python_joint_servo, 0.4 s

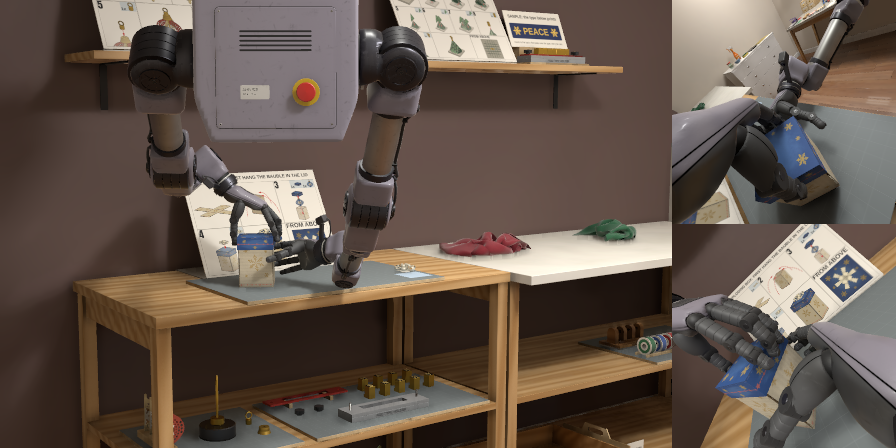R joints 27 -8 33 -86 47 143, 601 51 81, -4 97 -24, 100 3 -2, 96, tips 15 -22 118, 27 116 119, 5 117 119, -17 116 116, -41 108 100. L joints 47 3 39 -137 91 88, 597 85 124, -5 -7 -100, 0 100 -7, 88, tips 15 1 124, 26 -103 125, 5 -101 125, -16 -101 122, -38 -94 107. Torso joints 590. Base. Camera -1779 -70 443, 99 -2 -12, -2 -100 0
right.servo_j([0.472, -0.140, 0.568, -1.494, 0.816, 2.488])
right.gripper.move(0.096)
right.move_thumb(0.015, -0.022, 0.118)
right.move_index(0.027, 0.116, 0.119)
right.move_middle(0.005, 0.117, 0.119)
right.move_ring(-0.017, 0.116, 0.116)
right.move_little(-0.041, 0.108, 0.100)
left.servo_j([0.822, 0.046, 0.680, -2.392, 1.585, 1.530])
left.gripper.move(0.088)
left.move_thumb(0.015, 0.001, 0.124)
left.move_index(0.026, -0.103, 0.125)
left.move_middle(0.005, -0.101, 0.125)
left.move_ring(-0.016, -0.101, 0.122)
left.move_little(-0.038, -0.094, 0.107)
torso.move(0.590)
base.move(0.000, 0.000, 0.000)

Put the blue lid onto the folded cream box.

right.servo_j([0.433, -0.043, 0.705, -1.612, 0.850, 2.618])
right.move_thumb(0.015, -0.028, 0.116)
right.move_index(0.028, 0.121, 0.114)
right.move_middle(0.005, 0.121, 0.116)
right.move_ring(-0.018, 0.121, 0.112)
right.move_little(-0.042, 0.113, 0.095)
left.servo_j([0.823, 0.047, 0.688, -2.390, 1.594, 1.538])
left.gripper.move(0.095)
left.move_thumb(0.015, 0.007, 0.124)
left.move_index(0.026, -0.107, 0.124)
left.move_middle(0.005, -0.106, 0.125)
left.move_ring(-0.016, -0.104, 0.122)
left.move_little(-0.039, -0.099, 0.105)
